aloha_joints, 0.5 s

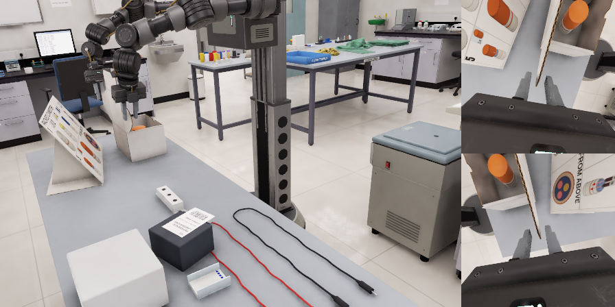R joints 94 13 -128 53 -46 35 -129, 684 -181 224, 2 29 -96, 100 1 3, 28. L joints 91 20 -115 53 -57 28 -138, 675 225 223, 3 -29 -96, -100 -3 -2, 28. Torso joints 887. Base. Camera 983 1519 580, -45 -81 -38, -86 51 -6
[1.586, 0.350, -2.016, 0.927, -0.999, 0.481, -2.409, 0.26, 1.641, 0.232, -2.233, 0.917, -0.796, 0.614, -2.244, 0.26, 0.887, 0.000, 0.000, 0.000]

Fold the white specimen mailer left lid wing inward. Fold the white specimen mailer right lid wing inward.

[1.586, 0.350, -2.016, 0.925, -0.998, 0.482, -2.410, 0.02, 1.640, 0.231, -2.234, 0.916, -0.795, 0.615, -2.244, 0.03, 0.887, 0.000, 0.000, 0.000]
